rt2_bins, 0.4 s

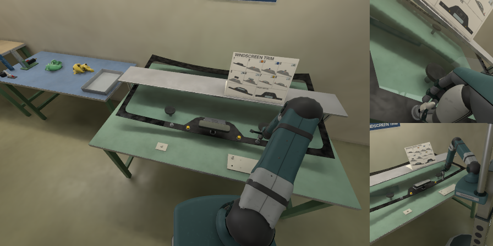R 551 -359 915, 1 1 -100, 77 -63 0, 10, tips 15 33 124, 24 59 125, 6 59 125. Base. Camera 17 169 1749, 64 -3 -77, -5 -100 0

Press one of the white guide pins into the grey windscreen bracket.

0 128 128 121 128 128 128 255 128 128 128 128 128 128 128 128 128 128 128 128
